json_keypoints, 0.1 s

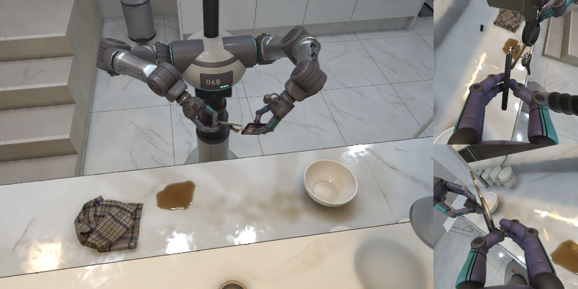R 437 -48 255, 50 66 -56, 54 -74 -39, 0, tips 0 1 93, 8 -2 94, -8 1 95. L 443 56 247, 16 -65 -74, -97 -24 1, 1, tips 0 8 95, 8 -4 97, -8 -4 96. Camera 968 -121 863, -62 9 -78, 14 99 0
{"right": {"points": [376.7, -126.9, 322.6, 431.2, -40.4, 259.1, 442.1, -55.3, 251.3], "thumb": [0.0, 1.1, 93.3], "index": [7.6, -1.8, 94.2], "middle": [-7.6, 0.6, 95.4]}, "left": {"points": [424.3, 134.2, 336.8, 433.1, 53.8, 247.6, 453.5, 58.9, 247.4], "thumb": [0.0, 7.9, 95.1], "index": [7.6, -4.5, 96.5], "middle": [-7.6, -4.2, 96.4]}}

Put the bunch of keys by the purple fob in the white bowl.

{"right": {"points": [376.2, -127.4, 322.9, 430.6, -40.7, 259.6, 441.6, -55.5, 251.8], "thumb": [0.0, 8.9, 88.3], "index": [7.6, -6.3, 92.1], "middle": [-7.6, -7.0, 91.5]}, "left": {"points": [424.5, 134.4, 336.4, 433.7, 53.9, 247.3, 453.1, 58.7, 247.2], "thumb": [0.0, -6.1, 88.1], "index": [7.6, 8.5, 89.6], "middle": [-7.6, 7.2, 90.8]}}
